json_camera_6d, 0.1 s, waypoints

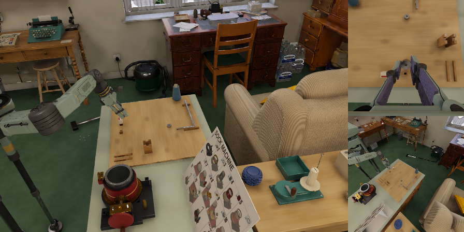R -264 -16 1400, 48 66 58, 15 59 -79, 22. Base. Camera 942, -5 -81 -59
{"arm": {"position": [-0.264, -0.016, 1.400], "rotation": [0.865, -0.468, -0.183, 0.152, 0.589, -0.794], "gripper": 0.022}, "base": [0.000, 0.000, 0.000]}

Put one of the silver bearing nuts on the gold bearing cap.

{"arm": {"position": [-0.258, -0.001, 1.374], "rotation": [0.842, -0.498, -0.205, 0.155, 0.589, -0.793], "gripper": 0.000}, "base": [0.000, 0.000, 0.000]}
